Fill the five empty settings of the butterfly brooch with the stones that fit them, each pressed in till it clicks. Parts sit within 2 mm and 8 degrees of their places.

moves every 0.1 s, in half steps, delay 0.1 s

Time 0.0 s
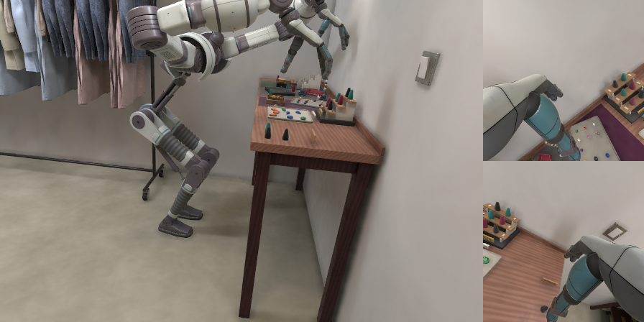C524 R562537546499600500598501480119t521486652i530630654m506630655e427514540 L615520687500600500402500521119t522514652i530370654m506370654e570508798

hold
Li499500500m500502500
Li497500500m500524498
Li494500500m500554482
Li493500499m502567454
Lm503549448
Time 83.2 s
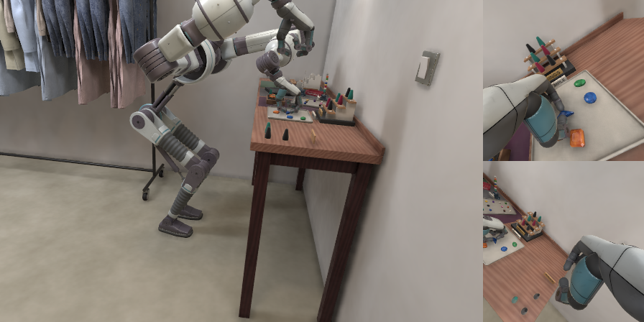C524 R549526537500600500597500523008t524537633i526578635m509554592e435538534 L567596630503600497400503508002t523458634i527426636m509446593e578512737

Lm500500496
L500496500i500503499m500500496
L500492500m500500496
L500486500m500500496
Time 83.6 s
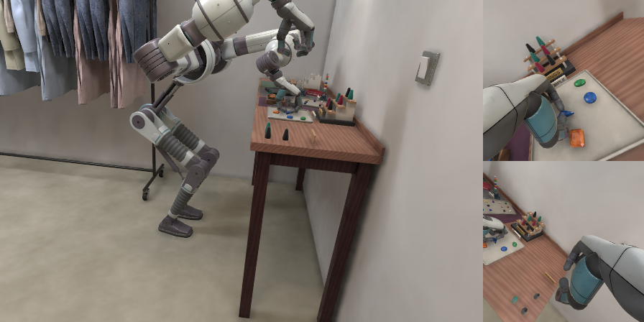C524 R549526537500600500597500523008t524537633i526578635m509554592e436538534 L567596630503600497400503508002t524458633i527426635m509446587e578512737

L500484500
L500484500m500499497e497488503
Le496488501
L500496500
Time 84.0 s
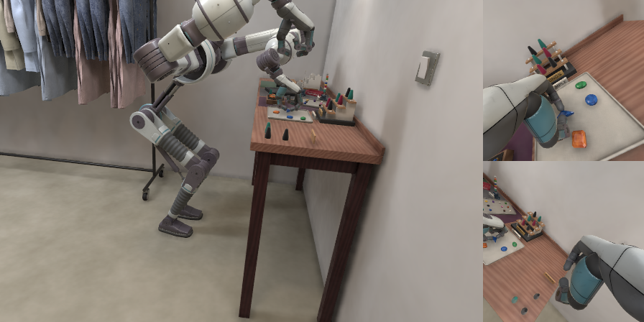C524 R549526537500600500597500523008t524537633i526578635m509554592e435538534 L567593630503600497400503508002t524458633i527426635m509446583e577510738

Lm500499498
hold
hold
hold
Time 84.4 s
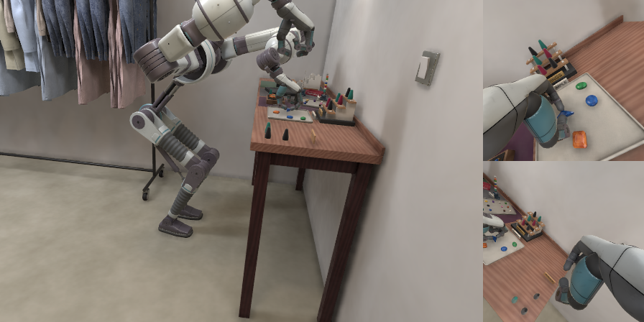C524 R549526537500600500597500523008t524537633i526578635m509554592e436538534 L567593630503600497400503508003t524458633i527426635m509445580e577509738

hold
L501496502
L501492504
L498484507500508500500
L498478511500520500500
L498472520499540498500
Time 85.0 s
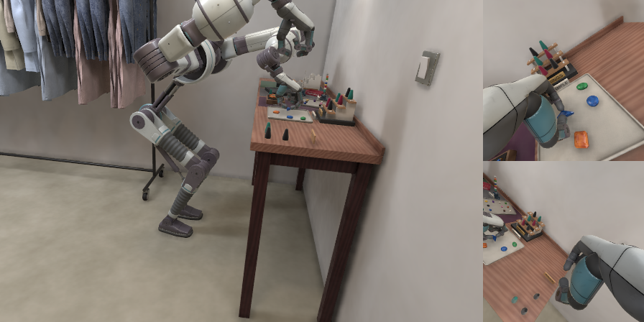C524 R549526537500600500597500523008t524537633i526578635m509554592e436538534 L567591631503600497400503509003t524458633i527426635m509445580e577509739

L498470526497556499500e507496595
L498470532498564501500e505500610
L499470534498564501500e503506615
L497474535498566501500e500514612
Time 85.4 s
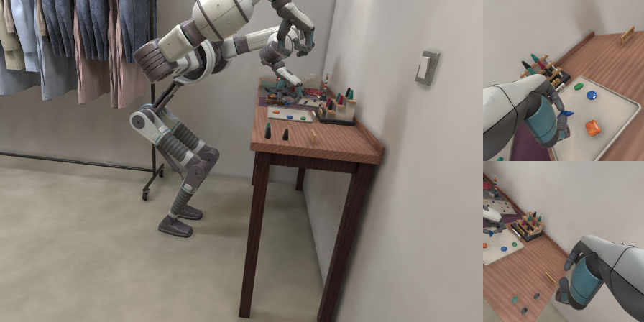C524 R549526537500600500597500523008t524537633i526578635m509554592e435538534 L566586635502600496409504542003t524458633i527426635m509445580e578508755

L498480537498566501500e497522611
L498482539498566501500e494524608
L497484541498566501500e491528600
L496484539498566501500e490528590
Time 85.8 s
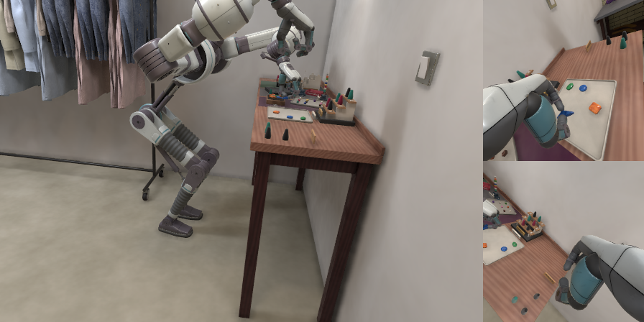C524 R549526537500600500597500523008t524537633i526578635m509554592e435538534 L565581642501600495436504577003t524458633i527426635m509445580e577511776

L496486539499566503500
L497490541499564503500
L497492541499564503500
L497494541499566503500
